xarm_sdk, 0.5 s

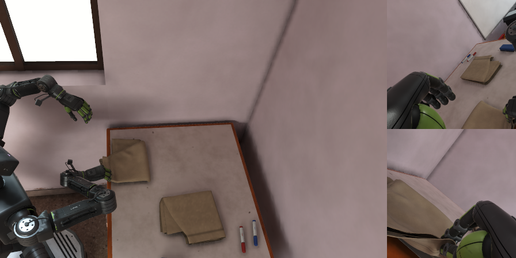R 487 -44 60, 57 -16 -81, 77 -23 59, 0, tips 17 39 125, 23 53 127, 8 50 126, -12 47 122, -28 49 109. L 460 115 381, 16 -30 -94, -46 82 -34, 55, tips 15 -12 125, 21 -81 126, 4 -82 125, -12 -82 122, -28 -84 109. Base. Camera 63 -943 1673, 48 42 -77, 76 -64 13
right.set_servo_cartesian([487.0, -44.1, 59.8, 143.8, -0.2, 73.6])
right.set_gripper_position(0)
right.move_thumb(17.5, 38.9, 124.9)
right.move_index(23.0, 53.1, 126.5)
right.move_middle(7.7, 50.2, 126.3)
right.move_ring(-12.3, 47.0, 121.8)
right.move_little(-27.8, 49.2, 109.5)
left.set_servo_cartesian([460.3, 115.0, 380.6, -159.8, -0.2, -151.0])
left.set_gripper_position(485)
left.move_thumb(15.2, -11.8, 124.6)
left.move_index(20.7, -81.2, 125.6)
left.move_middle(4.0, -82.0, 125.3)
left.move_ring(-12.4, -81.7, 121.9)
left.move_little(-27.5, -83.9, 109.3)
base.move(0.0, 0.0, 0.0)

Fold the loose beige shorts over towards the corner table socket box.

right.set_servo_cartesian([483.3, -42.7, 47.0, 137.1, 0.0, 70.1])
right.move_thumb(20.6, 79.4, 102.2)
right.move_index(17.9, 25.7, 112.7)
right.move_middle(4.8, 38.2, 119.8)
right.move_ring(-12.3, 47.1, 121.8)
left.set_servo_cartesian([460.1, 115.9, 380.9, -159.9, -0.2, -151.0])
left.set_gripper_position(484)
left.move_thumb(15.1, -11.1, 124.7)
left.move_index(20.7, -81.1, 125.6)
left.move_middle(4.1, -81.3, 125.0)
left.move_little(-27.3, -84.3, 109.2)
base.move(-0.1, 0.0, 0.0)
